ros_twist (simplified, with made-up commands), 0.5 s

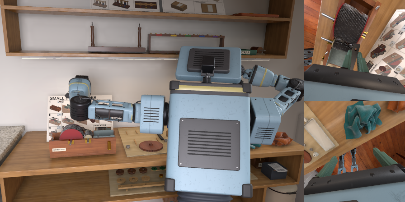R 381 -204 280, 0 0 -100, 0 -100 0, 110. L 272 680 200, -2 2 -100, 87 49 -1, 17. Base. Camera -1116 146 654, 97 9 -24, 10 -99 2

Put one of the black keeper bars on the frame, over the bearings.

right_twist: {linear: {x: 0.000, y: 0.000, z: 0.000}, angular: {x: 0.00, y: 0.00, z: 0.00}}
right_gripper: {position: 0.110}
left_twist: {linear: {x: -0.042, y: 0.237, z: -0.039}, angular: {x: 0.01, y: 0.00, z: -0.31}}
left_gripper: {position: 0.000}
cmd_vel: {linear: {x: 0.000, y: 0.000}, angular: {z: 0.000}}
